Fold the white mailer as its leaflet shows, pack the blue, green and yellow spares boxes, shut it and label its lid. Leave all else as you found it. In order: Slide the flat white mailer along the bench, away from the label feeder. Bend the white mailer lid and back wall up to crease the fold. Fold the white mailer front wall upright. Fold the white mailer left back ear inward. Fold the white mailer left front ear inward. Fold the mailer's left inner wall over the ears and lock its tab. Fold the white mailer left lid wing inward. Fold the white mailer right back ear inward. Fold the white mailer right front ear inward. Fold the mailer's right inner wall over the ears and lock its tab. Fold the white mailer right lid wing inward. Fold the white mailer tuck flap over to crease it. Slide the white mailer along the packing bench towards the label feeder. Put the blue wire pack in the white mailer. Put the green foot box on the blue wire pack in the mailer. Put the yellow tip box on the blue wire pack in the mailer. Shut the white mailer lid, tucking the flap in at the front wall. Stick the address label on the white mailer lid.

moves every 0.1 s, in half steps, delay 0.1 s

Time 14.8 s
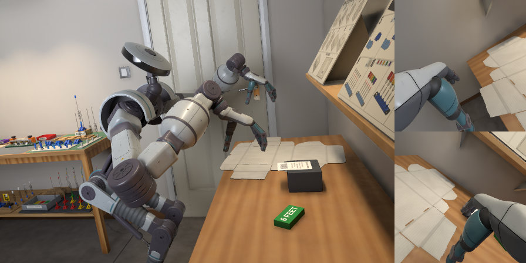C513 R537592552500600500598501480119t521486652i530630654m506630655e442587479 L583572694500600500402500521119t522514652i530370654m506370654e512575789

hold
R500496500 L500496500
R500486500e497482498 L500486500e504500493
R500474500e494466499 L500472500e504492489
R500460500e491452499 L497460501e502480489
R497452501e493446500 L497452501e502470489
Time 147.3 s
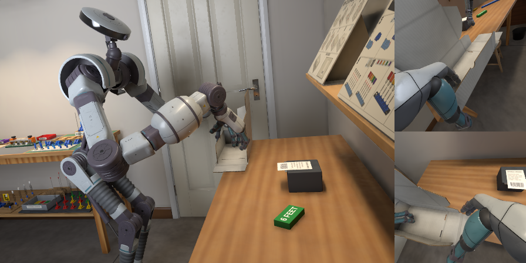C513 R526589584474571566582552476119t521486652i530630653m506631654e418578516 L528617666491600499433495574099t521502653i530382655m505382654e453600772

R528502495519532518500
R528502495518530517500
R525502496518530517500
R525502496518530520500
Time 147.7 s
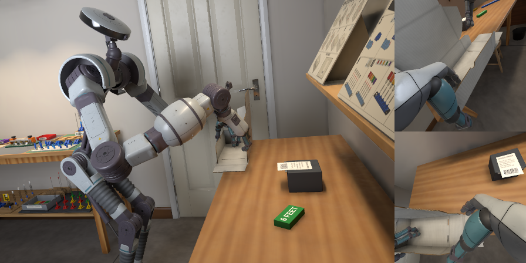C513 R531588584482558579568565467119t521486652i530630653m506631654e419581518 L528617666491600499433495574099t521502653i530382655m505381654e452600772

R525502496518530520500
R527500497519530518500 Lm499481500
R524502498519532518500
R525502496519532518500
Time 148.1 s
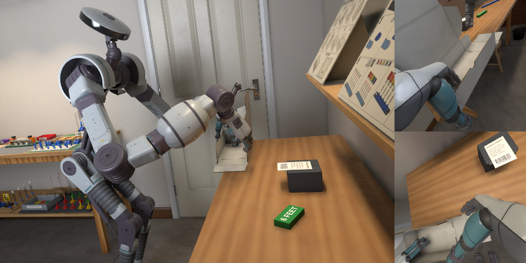C513 R535586584494545589551578464119t521486652i530630653m506631654e420584521 L528617666491600499433495574099t521502653i530382655m505381654e452600772

R525502496518530517500 Lm499482500
R526502499518530517500
R524514502516528516500
R521544512512520511500
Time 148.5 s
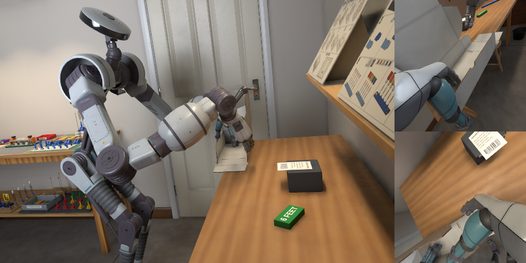C513 R540585584509533594533588466119t521486652i530630653m506631654e421586524 L528617666491600499433495574099t521502653i530382655m506381654e452600772

R520564530507510508500 Lm499482501
R520554549502504504500
R512526555500504500500
R488510553500506500500 Lm499482500
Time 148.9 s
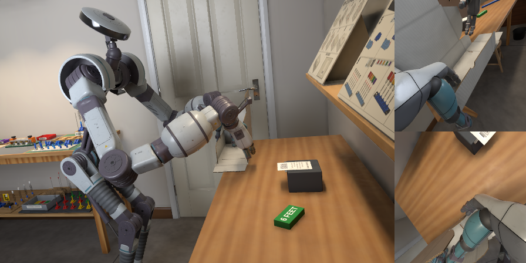C513 R543594591514530594527591467119t521486652i530630653m506631654e422592529 L528616666491600499433495574099t521502653i530382655m506382655e452600772

R463504548500512500500
R444500549500516500500m500499501
R443498559502520501500 Lm499483500
R457500574502522501500 Lm499483500
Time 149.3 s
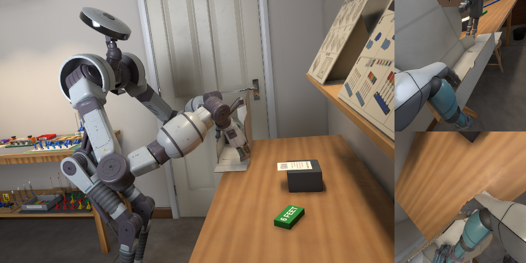C513 R537594600521531593524590465119t521486652i530630653m506631654e415595530 L528616666491600498433495574099t521502653i530382655m506381655e452600772

R480504583502522501500e492530530
R503504575502522501500m499498500
R520504560502524501500 Lm499484500
R535504551502524501500
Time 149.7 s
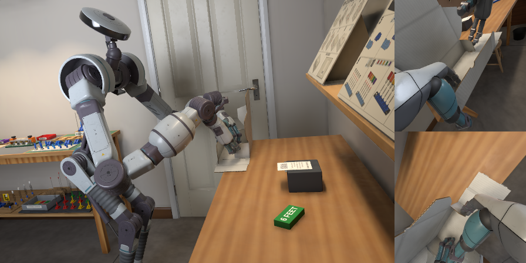C513 R531594616538530588518590461119t521486652i530630653m506630655e413602537 L528616666491600499433495574100t521502653i530382655m506381655e452600772

R546506545502522501500
R557506538502520501500m500501500 Lm500485500
R544506523500514500500
R501504503500500500500
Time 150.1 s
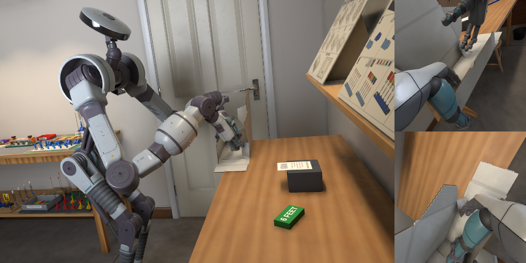C513 R540594625550530581511591460119t521486652i530630653m505630655e421606547 L528616666491600499433495574099t521502653i530382655m506381655e453600772

R453502477500484500500
R429500452500474500500e437476429
R431500435500470500500e435466421
R448502430499472502500 Lm499486500
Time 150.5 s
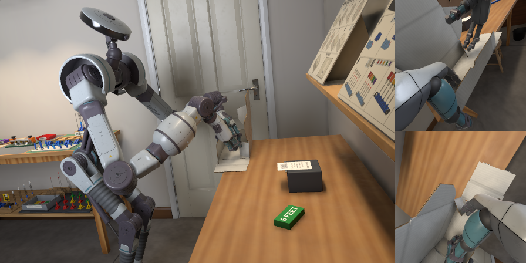C513 R530593620542530586516590460119t521486652i530630653m505630655e411602536 L528617666491600498433495574099t521502653i530382655m506381654e452600772

R460504433500476500500
R460504433499480497500
R450506431498482492500
R434506430496482484500
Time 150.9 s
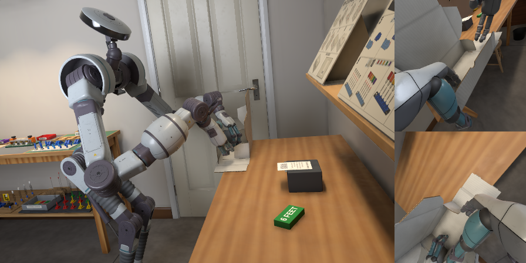C513 R520594606528530591523590463119t521486652i530630653m505630655e399596525 L528617666491600498433495574099t521502653i530382655m506381654e452600772

R419510439493484480500
R407516465494486483500
R409520493497492489500 Lm499486500
R423522520500496496500 Lm499487501
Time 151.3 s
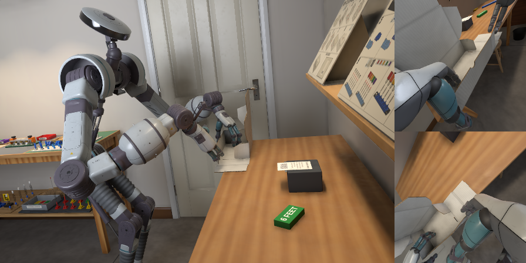C513 R502595597523531592538585463119t521486652i530630653m505630655e375590516 L528617666491600498433495574099t521502653i530382655m506381654e452600772

R446518541
R477512556
R510506554502498501500
R545502531500494500500
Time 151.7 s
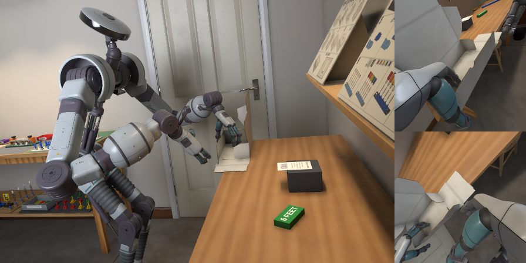C513 R492598605522530593540584463119t521486652i530630653m505630655e371593519 L528617666491600499433495574099t521502653i530382655m505381654e453600772

R555502504 Lm500488501
R540502495
hold
hold
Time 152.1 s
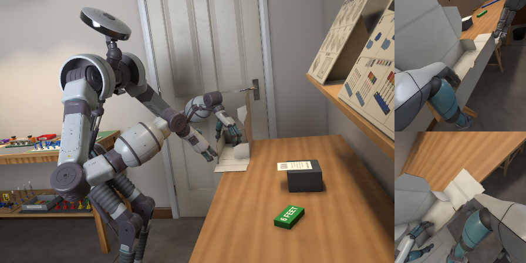C513 R500598607520530593541584464119t521486652i530630653m505630655e378595521 L528617666491600499433495574099t521502653i530382655m506382654e453600772

hold
Lm499488502
R519502499501498503500
R544500500499494502500
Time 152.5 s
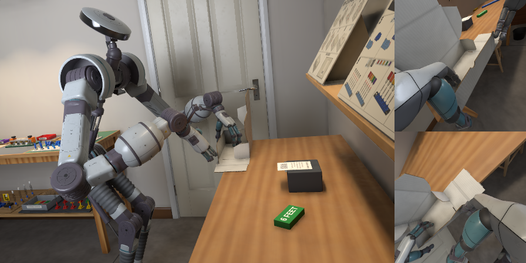C513 R500598607520530593541584464119t521486652i530629653m505630655e379595521 L528617666491600499433495574099t521502653i530382655m506382654e453600772

R566500513499492502500
R575502534499490502500
R566502550499488502500
R546502557500484500500 Lm500488501
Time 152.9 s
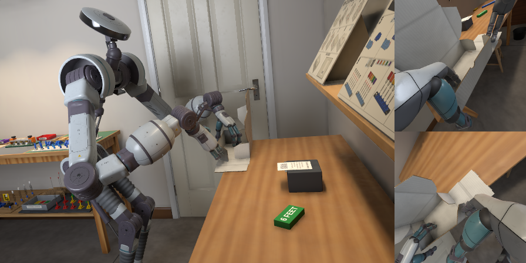C513 R511597612514531594542584466119t521486652i529629653m505630655e396598526 L528616666491600499433495574099t521502653i530382655m506382655e453600772

R523502555500482500500
R506504554500480500500i501500500
R492504553500478500500m501499500
R479506552500478500500
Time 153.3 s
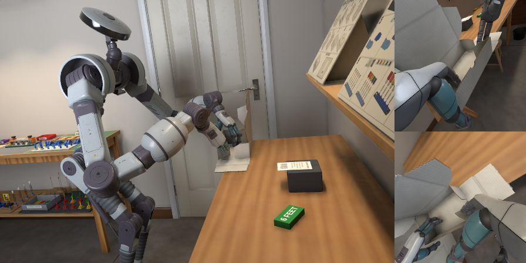C513 R514597623501531595546584472119t521486652i530630653m505632654e406600530 L528616666491600499433495574099t521502653i530382655m506382655e453600772

R487504530
R510504494502504501500m500497501
R527502465503516502500m498495501
R528502452502520501500
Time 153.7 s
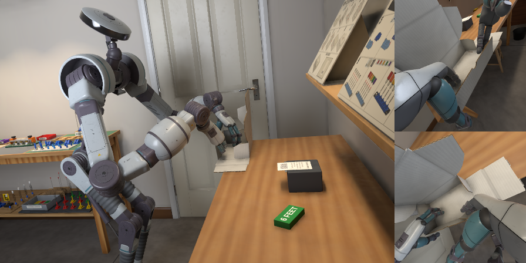C513 R513597626497531595548584474119t521486652i530630653m507631654e406600531 L528616666491600498433495574099t521502653i530382655m506382655e453600772

R515502442502520501500
R502502429500520500500 Lm499488500
R490504425500518500500m500501500
R484502433500512500500
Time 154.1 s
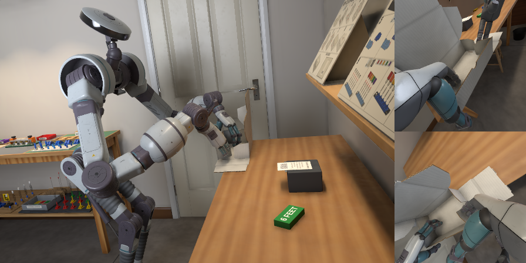C513 R515597614510531594544584468119t521486652i530630653m505629654e397598526 L528617666491600498433495574099t521502653i530382655m506382654e452600772

R486504453502506501500 Lm499489501
R495504476 Lm499489501
hold
R504504500499500502500
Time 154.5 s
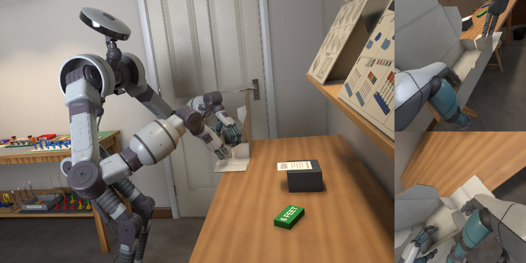C513 R512597606514530594542584466119t521486652i530630653m506630654e392596523 L528617666491600499433495574099t521502653i530382655m506381654e453600772

hold
hold
R507504488494498490500 Lm499489502
R508506474491496479500
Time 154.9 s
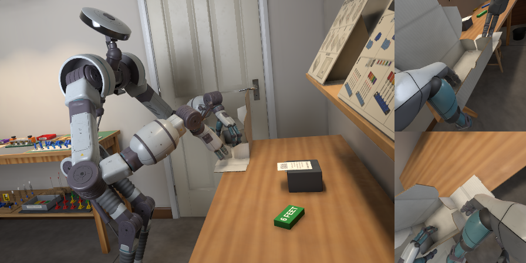C513 R512597606514531594542584466119t521486652i530630653m506630654e392596523 L528617666491600499433495574099t521502653i530382655m506382654e453600772

R509506464489494471500
R510508459488494465500
R511508458486494464500
R508510458486494464500
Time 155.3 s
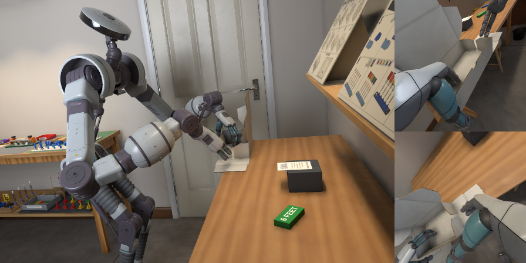C513 R513598598517535592561570462119t521486652i530630653m506630654e383594520 L528617666491600498433495574099t521502653i530382655m506382654e453600772

R510508459487494462500
R508510458485494461500
R508510458486494464500
R509510457486492464500
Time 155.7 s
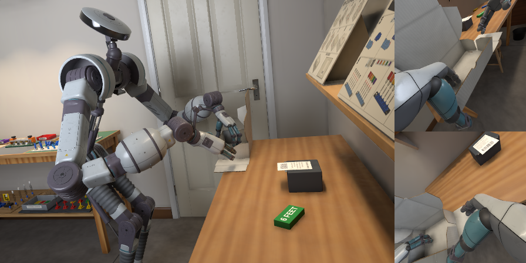C513 R515599590523539589579547459119t521486652i530630653m506630654e373593519 L528617666491600498433495574099t521502653i530382655m506382654e453600772

R511510458486492464500
R511510458487494462500
R510512459487494462500
R509512457486494464500
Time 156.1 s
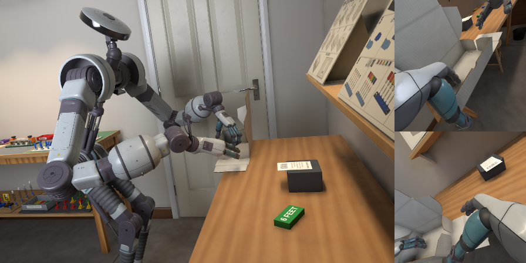C513 R516601582528541587590521461119t521486652i530630653m506630654e366591518 L528617666491600498433495574099t521502653i530382655m506382654e453600772

R509510457486494464500
R508512458488492465500 Lm499489501
R510512459486492464500e484514516
R511514458486494464500e486546545
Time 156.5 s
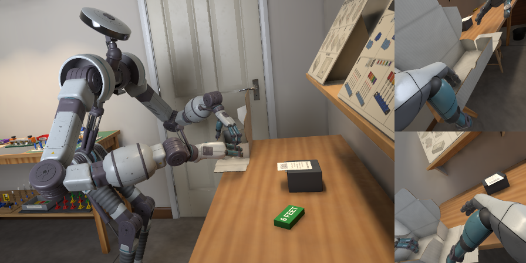C513 R517602573534541584594493465119t521486652i530630653m506630654e362589517 L528617666491600498433495574099t521502653i530382655m506382654e453600772

R507530456488494465500e490578577
R505548455489494471500
R503572463492496482500
R502584476
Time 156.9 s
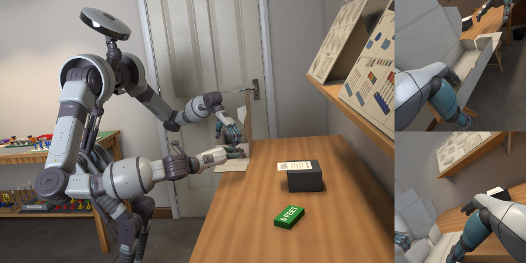C513 R518608564540540582590469470119t521486652i530630653m506630654e361604533 L528617666491600498433495574099t521502653i530382655m506382654e453600772

R510578506
R521556535500500500500
R528528551
R525506549
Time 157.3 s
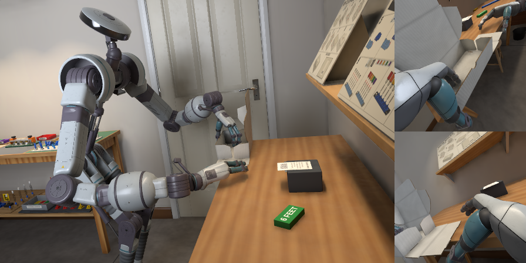C513 R520621567541539583590467471119t521486652i530630653m506630654e364611542 L528617666491600499433495574099t521502653i530382655m506382654e453600772

R520478533503498506500
R518458520506496513500e517458438 Lm500490501
R525454510512494523500e530440416
R528468512516494532500t501500500e541436417
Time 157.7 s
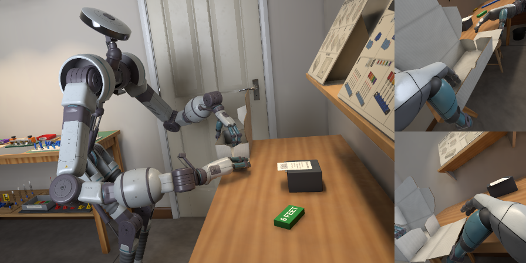C513 R524615573537539584592473472119t521486652i530630653m506630654e368605532 L528617666491600499433495574099t521502653i530382655m506382654e453600772

R533476515516496537500 Lm499490502
R536478521516498537500
R536480526514500536500
R535484532512500535500
